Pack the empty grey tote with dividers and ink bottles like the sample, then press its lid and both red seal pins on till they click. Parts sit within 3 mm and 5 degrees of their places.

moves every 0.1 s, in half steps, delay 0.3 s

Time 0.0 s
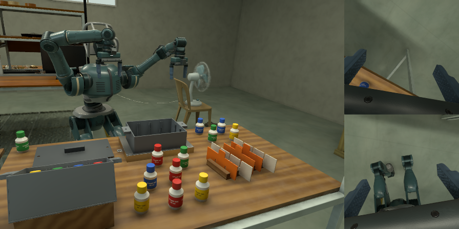C519 R418555559501600501429501430110e344513556 L512561613501600500571500570110e484525680

hold
R500496500 L500496500
R500486500e500486500 L500486500e500486500
R500474500e500472500 L500474500e500472500
R500460500e500460500 L500460500e500460500
R500452500e501456501 L500452500e499456499
R500444500e501454501 L500444500e497454497
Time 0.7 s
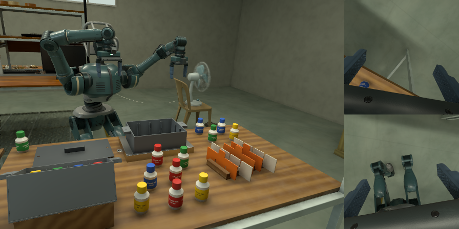C519 R418553559500600501429501430110e344513556 L512558613501600500571500570110e484525680

R500450500e501456501 L500450500e499456499
R500458500e500458500 L500456500e500458500
R500460500e500458500 L500460500e500458500
R500458500e500458500 L500458500e500458500
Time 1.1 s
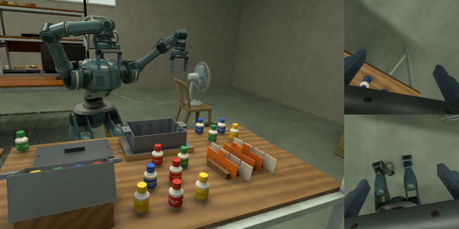C519 R418542559501600501429501430110e344504556 L512548613501600499571500570110e483515680

R500458500e500458500 L500458500e500458500
R500460500e500458500 L500460500e500458500
R500460500e499458499 L500462500e501458501
R500460500e499458499 L500460500e501458501
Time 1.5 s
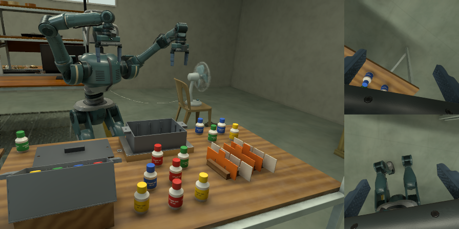C519 R418532559501600501429501430110e344492556 L512538613501600499571500570110e483504679

R500458500e500458500 L500458500e500458500
R500458500e500458500 L500458500e500458500
R500462500e499458499 L500460500e501458501
R500470500e497458497 L500470500e504460504
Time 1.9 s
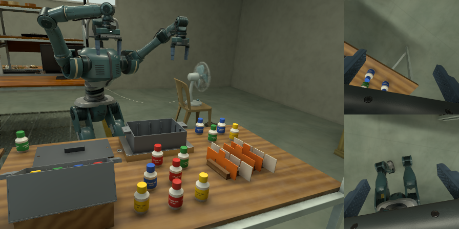C519 R418525559501600501429501430110e344486556 L512530613501600500571500570110e483498680

R500484500e497474497 L500484500e503474503
hold
hold
hold
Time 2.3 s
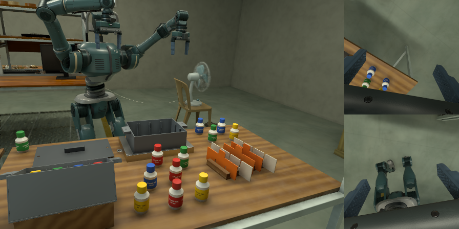C519 R418517559501600501429501430110e344477556 L512523613501600500571500570110e484489680

hold
hold
B502500499
B508501496
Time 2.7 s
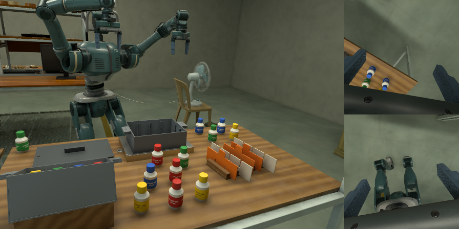C519 R418518559501600501429501430110e344476556 L512523613501600500571500571110e484488680

B516503492
B526505488
B535506484
B543507480
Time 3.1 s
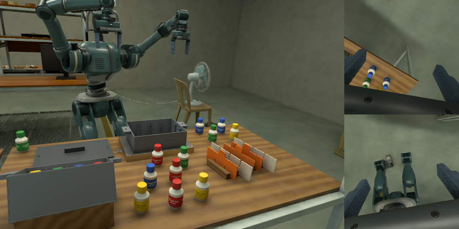C519 R419517558501600500428501430110e344476555 L513523611501600499571500570110e485488679

B549508476
B555509473
B561510471
B565510469
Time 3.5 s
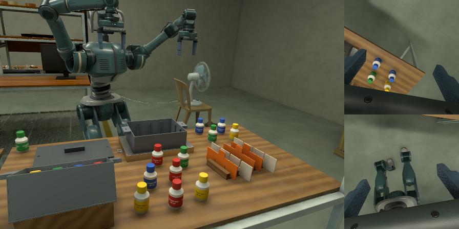C519 R428517544501600500424501435110e354476546 L525523591501600499576500566110e502488661

B568510467
B570511466
B571511466
B571511466
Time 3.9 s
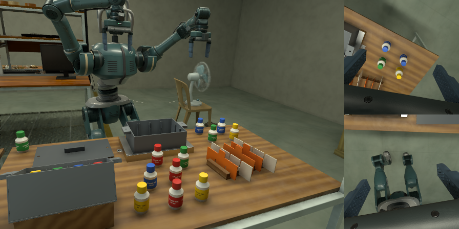C519 R438517526501600500419501441110e363476536 L539523566501600499580500559110e518488640

B570511466
B567510467
B563510470
B559509472
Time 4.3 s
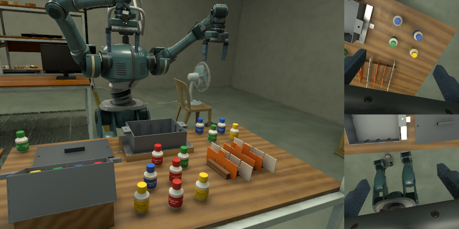C519 R451517498501600500413501450110e378476515 L555523527501600499587500550110e545488599

B553509474
B547508477
B539507481
B531505485
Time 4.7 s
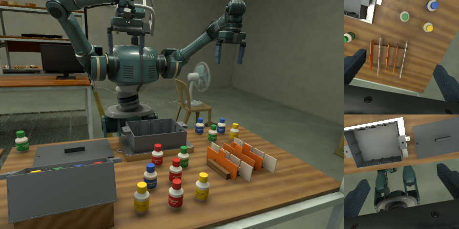C519 R458517477501600500409501458110e386476499 L564523496501600499591500542110e560488569

B523504489
B514502494
hold
hold
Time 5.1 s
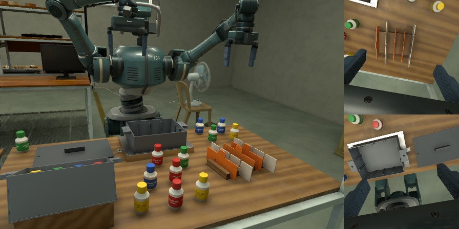C519 R461517465501600501407501462110e391476491 L568523479501600499592500538110e567488552

R494500503 L499502501500500500493 B500500500
R482512492500502500500 L499522493
R463528480500506500500 L499548482500498500483
R433544469500510500500e436540481 L495578472500496500500
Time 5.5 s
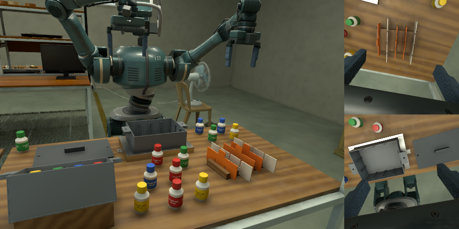C519 R460517464501600500407501462110e391476490 L568523478501600499593500538106e568488551

R411554465500512500500e418560473 L493600466500494500480e521542475
R400562459500512500500e413566483 L493614460500492500500
R398564458500514500500e417566495 L496618457500492500479
R400564459500514500500e420576496 L496618460500494500500e510552461
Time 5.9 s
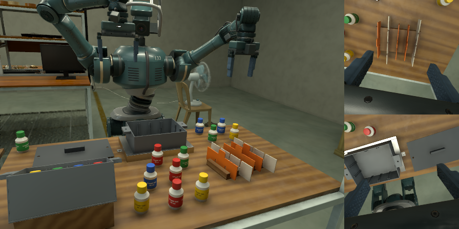C519 R448526459501600500405501468110e379484486 L567538473501600500592500540080e571493547

R398564461500514503500 L493618460500494500479
R398566458500514503500 L494618459500494500500
R398566458500514500500 L494618459500494500480
R400562459500512500500 L496616460499494499500
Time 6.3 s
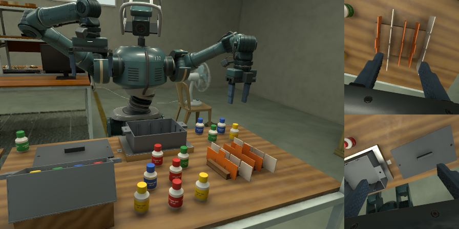C519 R426539450501600500402501478110e361499486 L566563464500600500589500545050e573504539

R407558464499512501500 L494608462499494499488
R426546470500510503500 L497584470499494501500
R450532478500508503500 L496558481499496501500
R474516489 L499528490
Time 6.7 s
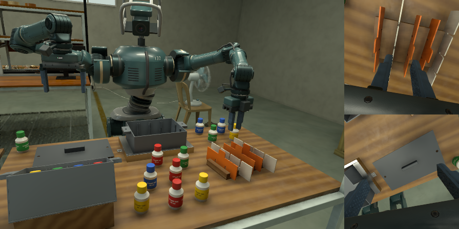C519 R405552442501600500401501487110e349514489 L565587455501600500587499548024e571516528

L500510497
hold
hold
L500500500
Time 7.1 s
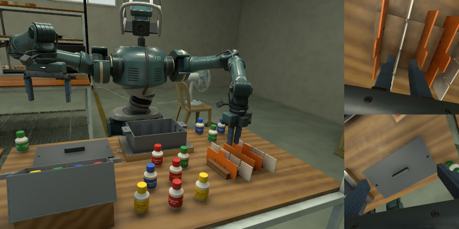C519 R398557439500600500400500491110e347519491 L564595453500600500587500550024e570521525

hold
L499508499
L497522500
L497540500500500500496
L494554500
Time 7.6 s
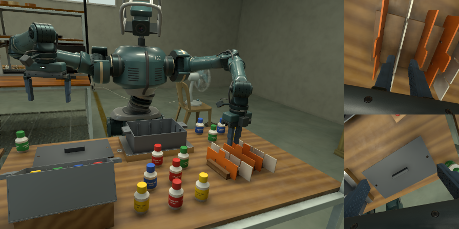C519 R398557439500600500400500491110e347519491 L564595453500600500587500550024e570521525

L496556498500500500495
L497550500
L501536501
L501520501
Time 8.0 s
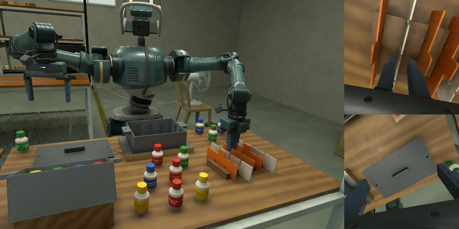C519 R398557439500600500400500491110e347519491 L563604452500600500587500550016e569526524

L500508500500500500485
hold
hold
hold
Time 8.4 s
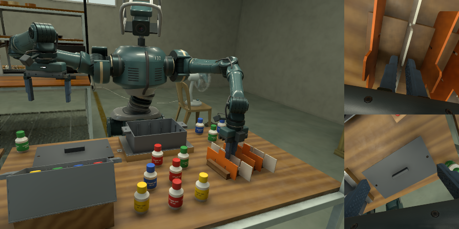C519 R398557439500600500400500491110e347518491 L563611453500600500587500550011e569529523

hold
hold
L500476500
L500452500
L500424500e501456510
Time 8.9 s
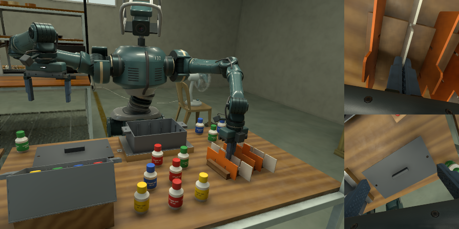C519 R398557439500600500400500491110e347518491 L563611452500600500587500550002e569529523

L499406501
L491396503500496500500
L478400509500490500500
L447428522501472499500
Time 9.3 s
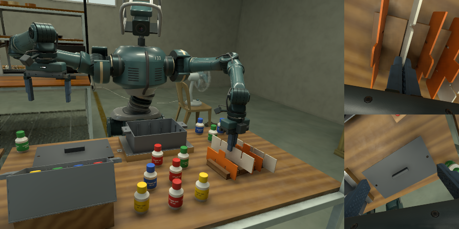C519 R398557439500600500400500491110e347518491 L563596453500600499587500550002e570521525

L415458535501454499500
L395486543500444500500e488452514
L391498547500440500500e483454508
L386506548501436501500e476460501
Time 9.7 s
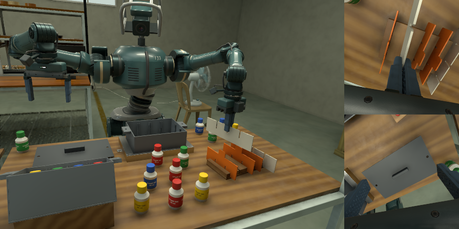C519 R398557439500600500400500491110e347518491 L553581457501600500575499566002e569511529

L386508548501436501500e469462493
L386508548500438500500e461462487
L386506548500438500500e452460484
L386506548499436501500e443460482
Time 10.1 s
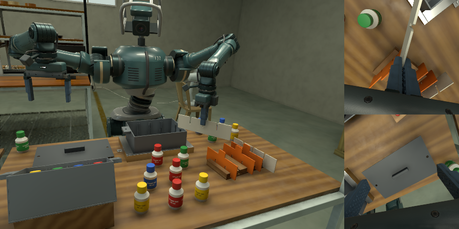C519 R398557439500600500400500491110e347518491 L532581466501600500545500589002e566504530

R500500500 L388506547499436501500e433460480
L394504544500440500500e427462480
L401504540500446500500e429466482
L424504533500458500500e441476486
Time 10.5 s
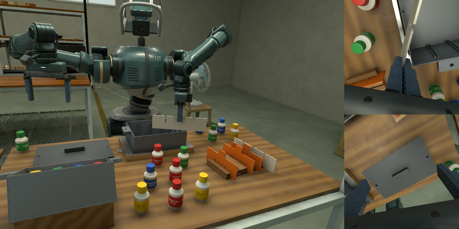C519 R398557439500600500400500491110e347519491 L506583478501600500495500600002e552493526

L448504524501470501500e458484493
L473500512500484503500e479492498
hold
hold
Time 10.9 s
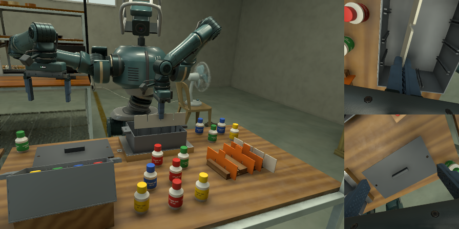C519 R398557439500600500400500491110e347518491 L489584485501600500465500594002e539487523

hold
L501506501
L501514504
L501524504
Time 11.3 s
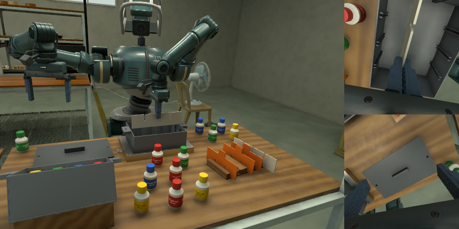C519 R399557439500600500400500491110e347518491 L488584486500600500463500593002e538487523

L501530501
L500528500
L500520500
L500512500
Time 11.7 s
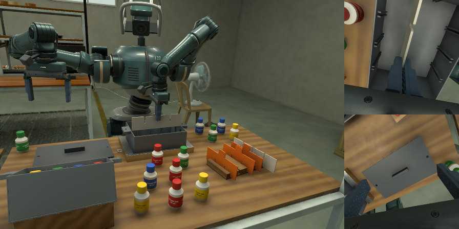C519 R398557439500600500400500491110e347518491 L488588486500600500463500593002e538488521

hold
hold
hold
L500514500
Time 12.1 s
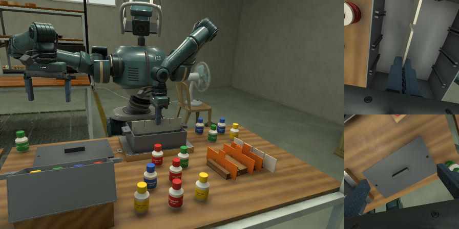C519 R398557439500600500400500491110e347518491 L488591486500600500463500593002e537490520

L500534500
L500550500
L499556499
L500558500
L500558500
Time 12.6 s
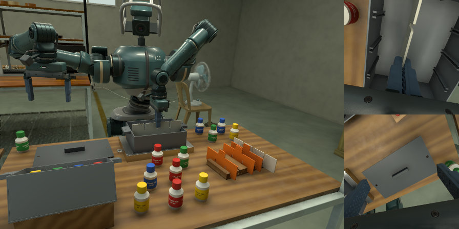C519 R398557439500600500400500491110e347518491 L488597486500600500463500593002e536493517

L500548500e478520482
L499536499e479514486
L499522499e489510491
L501512499500498500511e499506496
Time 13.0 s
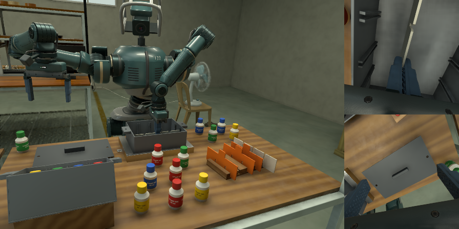C519 R399557439500600500400500491110e347518491 L488608486500600500463500593002e533497513

Le499502499
hold
hold
hold
